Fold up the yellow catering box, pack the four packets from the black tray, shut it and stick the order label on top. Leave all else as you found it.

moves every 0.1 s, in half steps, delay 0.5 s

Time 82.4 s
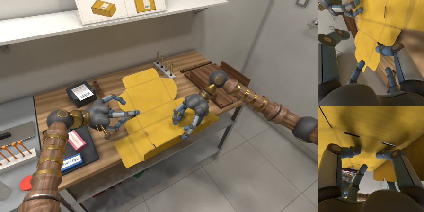C546 R533680397449581471510472404122t500447678i532501679m501589681r470500679e658646370 L461661398564547561510574433055t500532679i589500679m500458679r408500679e451619257

L570498542502508497500e521502550
L568496538503510495500e522498548
L550480514508512495500
L534464483513512498500
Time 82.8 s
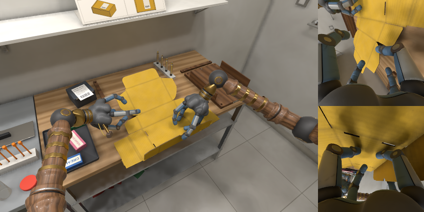C546 R533680397449581471510472404122t500447678i532501679m501589681r470500679e658646370 L465663402565546560510574433055t500532679i589500679m500458679r408500679e453620262

Rt500497502i500498501 L523456458516514500500
Rt500495502i500497501 L528460445518518501500
Rt500494502i500496501 L528474442523520504500r501501500e497522458
Rt500492502i501495501 L526490441526520506500e502528457
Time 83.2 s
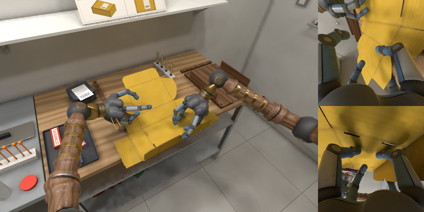C546 R533680397449581471510472405122t500448678i532501679m501589681r470500679e658646370 L479660409572541556506576436055t500532679i589500679m500458679r408500679e457620269

Rt500490503i503496501 L527500439528518508500e507536457
Rt500488503i505497501 L527508439527518509500e511538455
L526518441525516513500r501499500e514540457
L526528445525514513500e518542457
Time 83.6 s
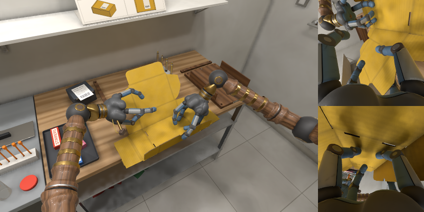C546 R533680397449581471510472404121t500448678i531500679m501589681r470500679e658646370 L484653398577536553498584446055t500532679i589500679m500458679r407500679e455625259

L526536453524510514500r503499500e520542458
L524538461522508513500r504500501e521538461
L516540473514504511500r505501501
L510544487503502511500r507502502
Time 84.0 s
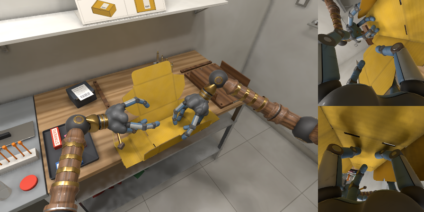C546 R533680397449581471510472404122t500448678i531498678m501589681r470500679e658646370 L489655385580532551485593465055t500532679i589500679m500458679r407500679e457633248

L508542498493502512500r508503502
L507538504487502518500r508504502
L514532508483500525500r508505502e473460519
L521526512481500528500i499502501r507504501e468450525
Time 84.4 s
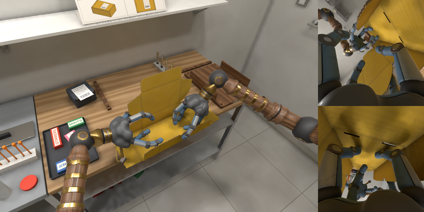C546 R533680397449581471510472404122t500448678i531498678m501589681r470500679e658647370 L494663377580531552474595482055t500532679i589500679m500458679r406499678e461642239

L521524512483500525500i498502501r506502500e474456529
L519522511486500520500r504499499
L515522506489500514500i499500500r503496499
L512520503492500509500i499499500r503494499
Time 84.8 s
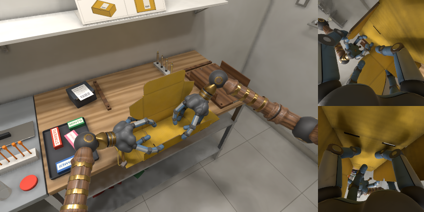C546 R533680397449581471510472404121t500448678i531498678m500588681r470500679e658646370 L495672377575545548462589475055t500532679i591499678m500458679r409501680e459639240

L508512502496500507500i499498500r504494501
L504506500t500503501i500499500r506496502
Lt500506502r506499503
Lt500510503r507503503
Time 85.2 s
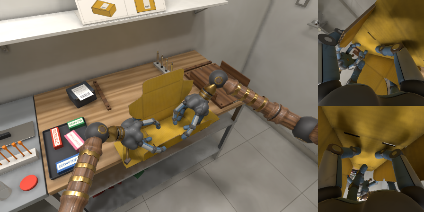C546 R533680397449581471510472404121t500448678i531498678m500588681r470500679e658646370 L498678379567561543449580467055t500532679i590501679m500458679r407501678e455631244

Lt500513505i501501499r507506503
Lt500515505r509509502
Lt500516506i500501500r511509501
hold
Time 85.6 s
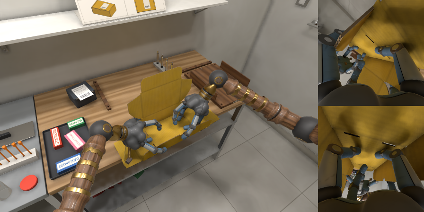C546 R533680397449581471510472404121t500448678i531498678m500588681r470500679e658646370 L498679379565563542447577465052t500529677i590499679m500458679r406496678e454631245

hold
hold
R504492498
R507468497
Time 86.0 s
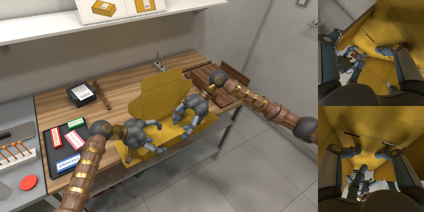C546 R533680397449581471510472404121t500447678i531498678m500588681r470500679e658646370 L498678379565564542446577466054t500532679i590500678m500458679r407504680e454630245

R512450503t500502499i499504500 Lt500501500i500499500r500494499
R523440509t500507498i498504499 Li499499500r501491499
R547442523 Lt500501499i499498500r501491498
R568448538m499496500 Lt500504501i497499501r505492500
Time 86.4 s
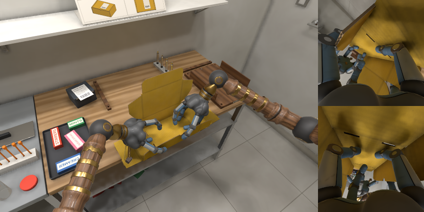C546 R533678397450581470510471405127t500440680i534497679m501586682r470500679e658646370 L498678379565564542446577466054t500532679i590501679m500458679r407505679e454630246

R569462541e536476514 Lt500507503i494500501r507496501
R558480535498500499500 Lt500510504i492502501r509500502
R546492528497502498500
R538496523495504497500
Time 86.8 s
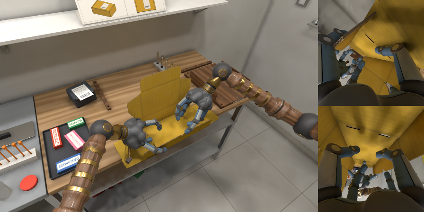C546 R540667401450581469509470405118t500445679i533500679m500583682r470500679e660643373 L498679379565564542446577465051t500529677i592499678m500458679r405497677e454630245

R532498521492508498500
R529498522490512497500
R528500519487516495500
R525500517485518494500 Lt500504503i498500501r503506502
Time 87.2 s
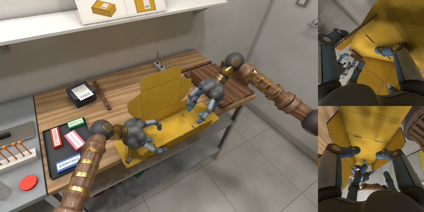C546 R551663408450581468508468406116t500445679i533500679m500581682r470500679e668640374 L498679379565564542446577465052t500530677i591500678m500458679r406497678e454630245

R522498518482522494500 Lt500506504i497500501r505508503
R521498520479524492500 Lt500508504i495500501r505509503
R518500517477526491500 Lt500511504i493500501r508508502
R514500515479526492500e502494504 Lt500513504i492500501r510504501
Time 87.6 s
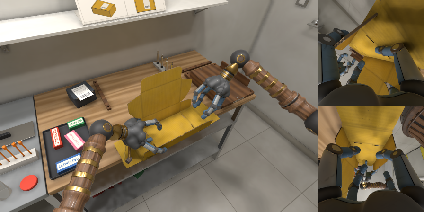C546 R558663413449579466497459409116t500445679i533500679m500581682r470500679e670640374 L498679379565564542446577465052t500530677i591500678m500458679r406497678e454630245

R511500513478526494500e502494504 Lt500514504i491500501r508499501
R509500512476526493500
R507500509477528491500
R505500508477528491500
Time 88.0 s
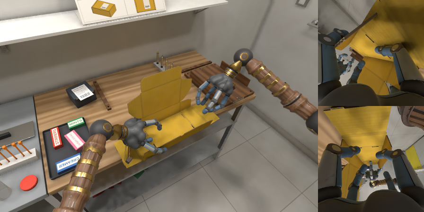C546 R562663416448577464481448417116t500445679i533500679m500581682r470500679e671640373 L498679379564564542446577466053t500530679i591500679m500458679r406504680e454630245

R502500508477526491500
R500498507479526492500 L503506499499500497500
R500498507478526494500
R500500504478526494500
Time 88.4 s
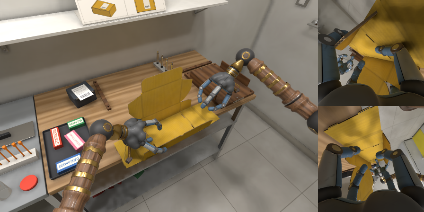C546 R564663419444574462462436433116t500445679i533500679m500581682r470500679e672639373 L499679379564564542446577466053t500531678i590500679m500458679r407504680e454630245

R499500502487516495500
hold
hold
hold
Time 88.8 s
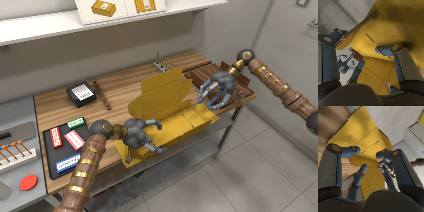C546 R564662421441570461446429454116t500445679i533500679m500581682r470500679e671640372 L499679379565564542446577466053t500531678i590500679m500458679r407504680e454630245

hold
hold
R499498497
hold
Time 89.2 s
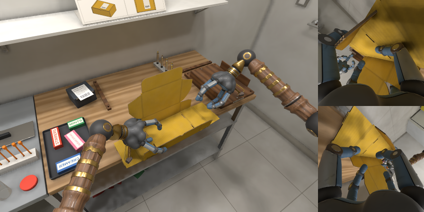C546 R563663422440570461441428462116t500445679i533500679m500581682r470500679e671641372 L499679379565564542446577466053t500531678i590500679m500458679r407504680e454630245

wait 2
Rt500508502i506500499m500486500r494500499
Ri513500504r487500504
Rt500510502i513500504m500486500r487500504
Rt500513499i513500503m500487499r487500503
Rt500514499i513500503m500487499r487500503
Rt500511498i513500502m500487498r487500502
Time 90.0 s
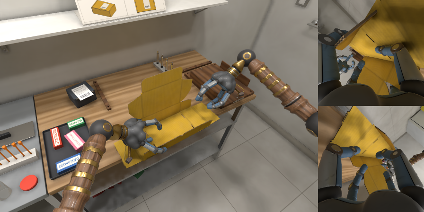C546 R563662422440570461441428462113t500446679i533500678m500578682r469500679e671641372 L499679379565564542446577466053t500531678i590500679m500458679r407504680e454630245

Ri513500502m500488498r487500502
Ri514500501m500489498r486500501
Ri514500501m500490499r486500501
Ri514500500m500493499r486500500
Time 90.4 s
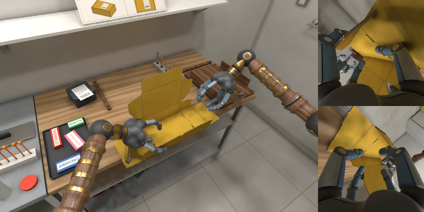C546 R563662422440570461441428462079t500462680i549500682m500560681r453500683e671641372 L499679379565564542446577466053t500531678i590500679m500458679r407504680e454630245

Ri514500500r486500500
Ri514500499r486500499
Ri514500499r486500499 Lt500502501i496499500r501494499
Ri512500498r487500498 Lt500503501i494499500r500491498
